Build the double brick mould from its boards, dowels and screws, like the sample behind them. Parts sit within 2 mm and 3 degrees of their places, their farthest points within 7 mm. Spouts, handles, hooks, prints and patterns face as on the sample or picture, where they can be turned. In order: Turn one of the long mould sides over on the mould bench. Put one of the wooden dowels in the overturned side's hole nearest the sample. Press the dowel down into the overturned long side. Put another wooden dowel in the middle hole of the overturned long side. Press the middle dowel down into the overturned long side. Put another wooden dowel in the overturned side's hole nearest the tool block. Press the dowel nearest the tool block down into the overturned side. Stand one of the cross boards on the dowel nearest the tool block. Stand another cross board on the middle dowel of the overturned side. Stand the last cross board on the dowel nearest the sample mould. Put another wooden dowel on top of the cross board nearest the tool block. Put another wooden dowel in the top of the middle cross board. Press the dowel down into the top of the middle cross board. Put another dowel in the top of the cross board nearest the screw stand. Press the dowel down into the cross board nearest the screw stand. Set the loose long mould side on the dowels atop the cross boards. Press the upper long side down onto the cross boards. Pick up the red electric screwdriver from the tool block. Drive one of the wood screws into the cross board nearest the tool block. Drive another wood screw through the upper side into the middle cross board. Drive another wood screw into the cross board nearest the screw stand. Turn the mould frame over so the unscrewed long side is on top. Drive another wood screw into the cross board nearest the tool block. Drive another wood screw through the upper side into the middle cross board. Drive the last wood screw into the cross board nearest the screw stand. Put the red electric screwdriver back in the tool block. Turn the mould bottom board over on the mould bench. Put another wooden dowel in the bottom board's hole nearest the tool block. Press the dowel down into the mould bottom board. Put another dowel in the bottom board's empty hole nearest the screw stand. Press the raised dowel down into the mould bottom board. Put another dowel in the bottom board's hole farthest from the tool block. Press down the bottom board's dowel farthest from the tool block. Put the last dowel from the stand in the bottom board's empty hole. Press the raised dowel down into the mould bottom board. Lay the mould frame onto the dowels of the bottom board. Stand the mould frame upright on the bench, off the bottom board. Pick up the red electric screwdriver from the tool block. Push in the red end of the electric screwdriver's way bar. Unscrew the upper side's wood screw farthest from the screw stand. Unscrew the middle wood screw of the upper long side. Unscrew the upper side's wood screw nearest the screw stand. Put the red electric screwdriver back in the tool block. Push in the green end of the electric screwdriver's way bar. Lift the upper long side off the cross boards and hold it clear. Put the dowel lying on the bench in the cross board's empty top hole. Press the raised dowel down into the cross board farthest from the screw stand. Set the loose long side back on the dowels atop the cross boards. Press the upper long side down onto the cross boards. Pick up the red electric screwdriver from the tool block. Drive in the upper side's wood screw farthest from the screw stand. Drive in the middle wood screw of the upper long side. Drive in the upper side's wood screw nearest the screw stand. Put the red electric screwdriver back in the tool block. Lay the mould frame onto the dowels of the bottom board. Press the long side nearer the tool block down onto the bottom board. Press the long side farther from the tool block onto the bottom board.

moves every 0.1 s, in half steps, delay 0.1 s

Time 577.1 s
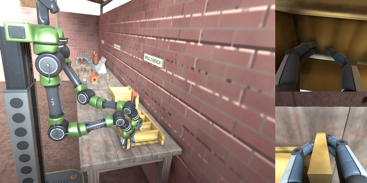C519 R494680493497600502409498459000t500493644i512501644m488501644e396640468 L504679520490599491594512532024t500518643i512478647m488478647e413619550

Rt500527482i500482489m500481488 L490536503
hold
Lt500530504
hold
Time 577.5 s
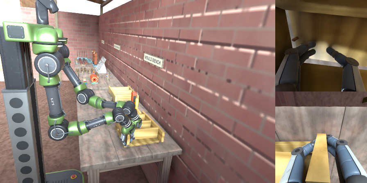C519 R494675494498600503409500459000t500494643i512500643m488500644e397640468 L504679520491599491594512531028t500522643i512478647m488478647e413619550

Lt500529505
hold
Lt500528505
Lt500528505
R504484496 Lt500528505
R504482496 L492536502500500508500t500527505
R504480496
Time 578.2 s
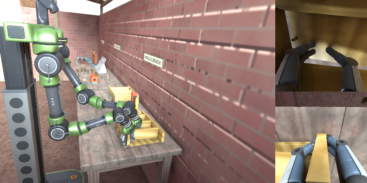C519 R494675493498600503409499459000t500494643i512500643m488500644e397640468 L504679520491599491594512531026t500521644i512478647m488478647e413619550

R504480496 L492536502502500508500
R504480496
R504480496 L492536502502502508500t500527505
R504480496
